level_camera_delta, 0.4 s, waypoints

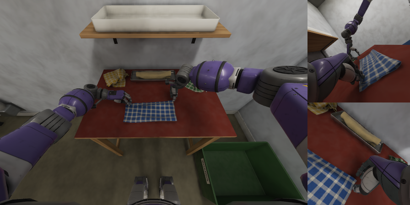R 126 523 413, 2 95 -32, -6 32 95, 27, tips 15 26 124, 21 68 125, 4 68 125, -13 67 121. L -161 544 381, 52 85 4, -85 52 -6, 0, tips 14 -49 123, 26 -47 124, 4 -51 127, -13 -47 122. Base. Head 0 54. Camera 568, 0 81 58, 100 0 0

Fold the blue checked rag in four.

R496475504500500500499t500500500i500500500m500500500r500500500 L500500500500500499500t504481492i494511495m501511494r500499500 B500500500 E500500
